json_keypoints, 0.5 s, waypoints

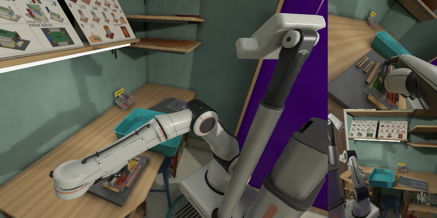R 304 481 36, 7 -17 -98, 61 -77 18, 0, tips 46 111 134, 41 156 172, 8 57 91, -14 54 84, -31 53 78. Base. Camera -177 585 652, 69 -52 -49, -58 -81 4
{"arm": {"points": [294.8, 500.9, 153.6, 297.6, 488.2, 33.8, 309.9, 472.9, 37.4], "thumb": [46.1, 110.5, 134.1], "index": [40.6, 155.6, 172.0], "middle": [7.6, 57.1, 90.9], "ring": [-14.2, 53.7, 83.5], "little": [-31.1, 52.9, 77.7]}, "base": [0.0, 0.0, 0.000]}

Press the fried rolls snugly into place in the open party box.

{"arm": {"points": [300.5, 504.8, 165.3, 294.7, 486.4, 46.4, 307.2, 471.2, 49.9], "thumb": [46.4, 110.5, 133.8], "index": [40.5, 155.5, 172.3], "middle": [7.6, 57.4, 91.1], "ring": [-14.0, 53.4, 83.2], "little": [-30.8, 52.9, 77.6]}, "base": [-0.1, 0.0, 0.000]}
